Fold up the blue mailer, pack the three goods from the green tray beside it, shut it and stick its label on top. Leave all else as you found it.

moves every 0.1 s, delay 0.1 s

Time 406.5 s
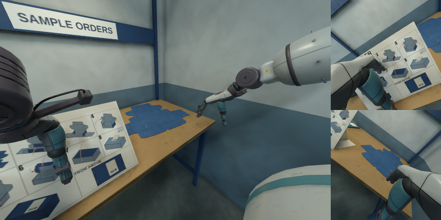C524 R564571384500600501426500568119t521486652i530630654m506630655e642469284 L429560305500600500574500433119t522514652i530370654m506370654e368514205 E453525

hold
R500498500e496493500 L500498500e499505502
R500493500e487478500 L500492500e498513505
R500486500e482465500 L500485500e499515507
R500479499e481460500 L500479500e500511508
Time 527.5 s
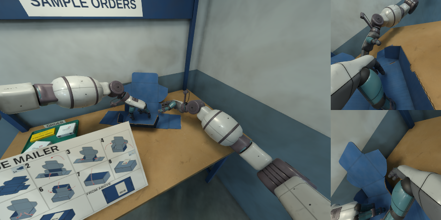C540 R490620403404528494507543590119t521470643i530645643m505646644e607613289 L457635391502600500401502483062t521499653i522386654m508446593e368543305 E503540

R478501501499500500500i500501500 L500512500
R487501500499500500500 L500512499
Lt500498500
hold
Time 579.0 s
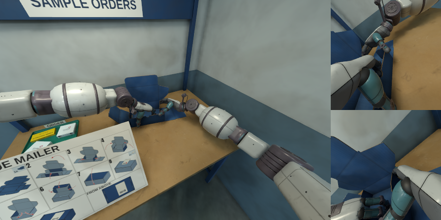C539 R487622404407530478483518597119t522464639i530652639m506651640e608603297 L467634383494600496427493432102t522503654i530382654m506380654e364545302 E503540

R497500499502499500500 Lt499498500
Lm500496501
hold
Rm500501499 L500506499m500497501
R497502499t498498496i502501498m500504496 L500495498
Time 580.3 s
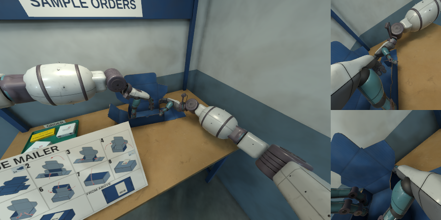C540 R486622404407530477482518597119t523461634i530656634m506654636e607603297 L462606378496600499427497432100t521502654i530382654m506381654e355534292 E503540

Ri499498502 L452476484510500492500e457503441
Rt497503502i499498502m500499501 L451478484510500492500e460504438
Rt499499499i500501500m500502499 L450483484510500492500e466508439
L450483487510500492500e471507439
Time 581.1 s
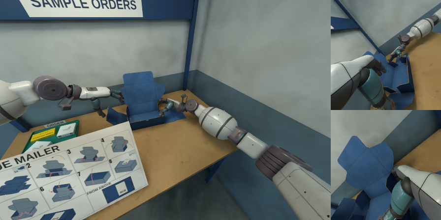C539 R486622404407530477482517597119t522460634i530656635m506655636e608603297 L422595369517595525430529435100t522502654i530382654m506381654e332539246 E503540

Rt497500500 L448518500502500495500
L450520502502501495500
L454524503502501496500
Ri501498501 L466531507501500497500
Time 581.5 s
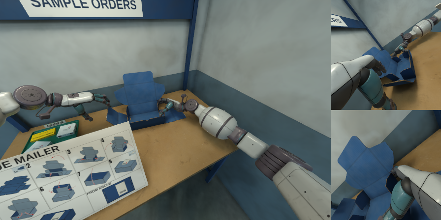C539 R486622404407530477482518597119t522460634i530656635m506655636e608603297 L401603369524593528432537437100t522502654i530382654m506381654e330541236 E503540

L482538511
Rt497501500 L494531510
L499515505
Ri500499501 Li499499500
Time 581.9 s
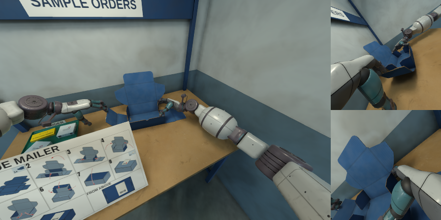C540 R487623404407530477482518597119t522460634i530655635m506655636e608603297 L396614372525593528432538437099t522502654i530383655m506382654e331543239 E503540

hold
hold
R500503500502500501500
R500504500504500501500 L501500501
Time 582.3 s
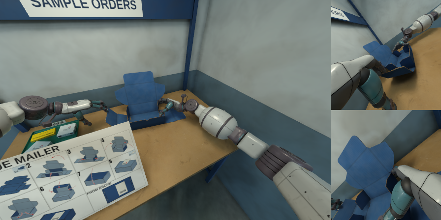C540 R487623404407530478483517597119t522461634i530655635m506655636e608603297 L396614372525593528432537437100t522502654i530382655m506382654e331543240 E503540

R500505499505499501500i500498501 L500492500
R500505499505499502500t495501501 L500484499
R499505498504498502500t493501501 L499485492
R498506498503497501500i501499501 L499492484500499500500
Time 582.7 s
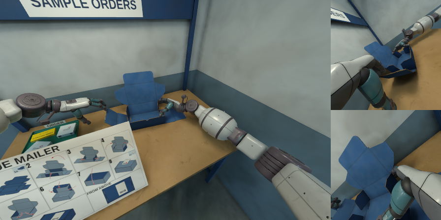C539 R487623404407530478481514597119t526461634i529654636m506655636e607605296 L396610371525593528432537437100t522502654i529382655m506381654e330542237 E503540

R497505498502496501500t491501500 L497497480500498500500
R497505498502496502500t490502500 L498500480500498500500
R497505498503496502500t489502499 L498501487
R498505498503497502500
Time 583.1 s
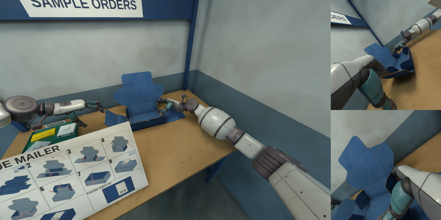C539 R486623403409530473476515596119t524461634i530654636m506655636e604605298 L395609363524593529434537435100t522502654i529382655m506382654e329541230 E503540

Rt489502499
R500506500t489502500
Ri501500500
Rt488501500
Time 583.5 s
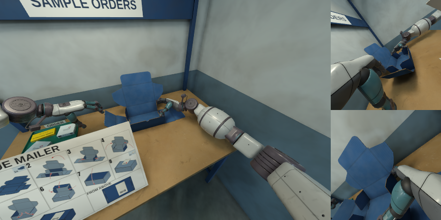C539 R485623403409530472475515596119t523461634i530654636m506655636e604605298 L395609363524593529433537435100t522502654i529382655m506381654e329541229 E503540

Rt493501500i500499500m500499501
Rt497504505i499499500m500495504
Rt498508507i499500500m500492507
Rt497511509m500490509
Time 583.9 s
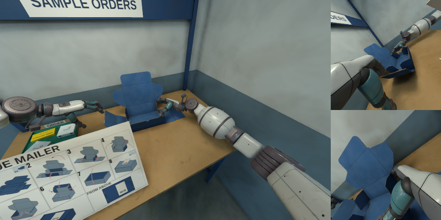C539 R486623403409530471475515596119t527463638i530654636m506651640e604606298 L395609363524593529433537435100t522502654i529382655m506381654e329541229 E503540

Rt495506505i500498501m500502498
Rt494503500i500495503m500503496
Rt494505501i500493504m500502496
Rm500499499 L500501500
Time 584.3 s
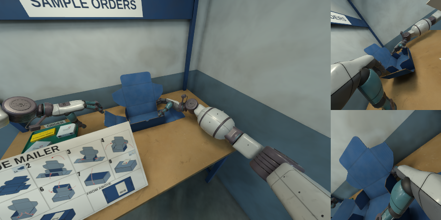C539 R485623403409530471474514596119t528470641i529652637m506650639e603606298 L395609363524593529433537435100t522502654i529382655m506381654e329541229 E503540

R500504499502500501500t494504503i500494503m500498501
hold
hold
Rt493504502i500497502m500499501
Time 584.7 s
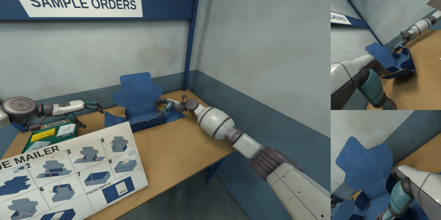C539 R486623403409530471474514596119t529473644i529648639m506649640e603606298 L395609363524593529433537435100t522502654i529382655m506381654e329541229 E503540

Rt493504501i500497502m500498501
Rt493504502i500496503m500498502
Rt493504501i500496503m500497502
Ri500495503
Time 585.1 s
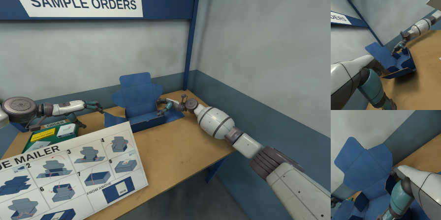C539 R485623403409531471474514596119t528477646i530646641m506646642e603606298 L395609363524593529433537435100t522502654i529382655m506381654e329541229 E503540

Rt494504501i500495503m500497502
Ri500495503
Rt494503501i500495503m500497502
Rt494503501i500495503
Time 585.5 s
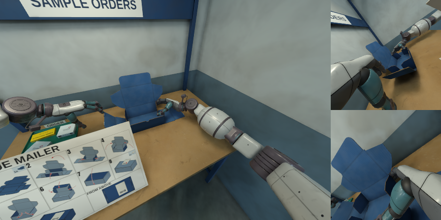C540 R485623403409531471474514596119t527482647i530643644m506643644e603606298 L395609363524593529433537435100t522502654i529382655m506381654e329541229 E503540

Rt495503501m500497502
Ri500496503m500498502
Rm500498502
Rt496498499i499498501 L501500499499500500500
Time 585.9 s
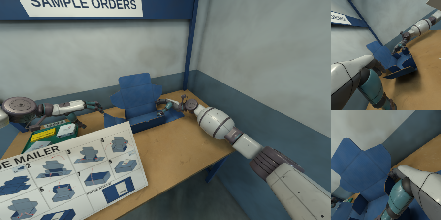C540 R485623403409531471474513596119t526484649i530640646m506640646e603606297 L395609363524593529433537435100t522502654i529382655m506381654e329541229 E503540

Rt496497499m500500501 L508498488495505501500
Rt496496499i500499501 L515496475490511503500
Rt496496499i500500501 L520494467488515504500
Rt496496499m500500501 L521494465487515504500
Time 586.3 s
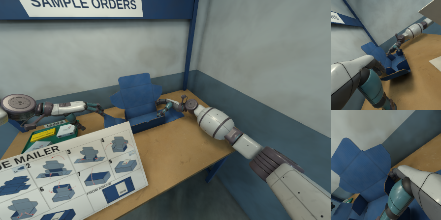C540 R485624403409530471474513596119t525480648i530641646m506640647e603607297 L401608354524596516425528440100t522502654i529382655m506381654e329541229 E503540

L521495465486515504500
L521497466485515504500
Rt497499499 L520503470486515504500
Ri500499500 L518513474487513505500
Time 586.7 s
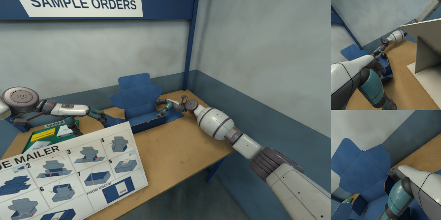C539 R485623403409530471474513596119t525477647i530642646m506640648e603607297 L409607339519598493413514453100t522502654i529382655m506381654e329541233 E503540

L511527484490508506500e503502522
L505537495493503507500e504502521
L499533506496501506500e504502520
L496524512498500504500
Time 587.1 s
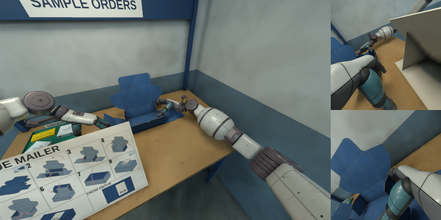C540 R485624403409530471474513596119t525477646i530642646m506640648e603607297 L411619335510598482409502459100t522502654i529382655m506381654e331542241 E503540

Rt496500500 L493511517499500502500
Ri500499501 L491504519
L490500520
Rt497500500 L490500520m499500500
